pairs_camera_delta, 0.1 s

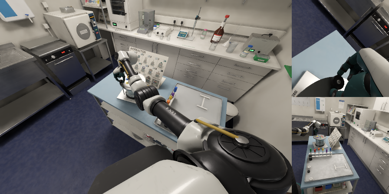R -199 -129 766, 0 64 77, -96 -21 18, 18, tips 15 23 125, 15 68 126, 7 45 70, -10 42 62, -22 41 56. Base. Head -25 50. Camera 688, 0 -64 -77

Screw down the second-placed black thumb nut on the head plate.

position x=+0 y=+0 z=+0 grip=-1 thumb thumb_x=-11 thumb_y=+1 thumb_z=+0 index index_x=+10 index_y=-1 index_z=+0 middle middle_x=+0 middle_y=+0 middle_z=+0 ring ring_x=+0 ring_y=+0 ring_z=-1 little little_x=+0 little_y=+0 little_z=+0 | base forward=+0 left=+0 turn_left=+0.0 | head pan=+0.1 tilt=+0.0
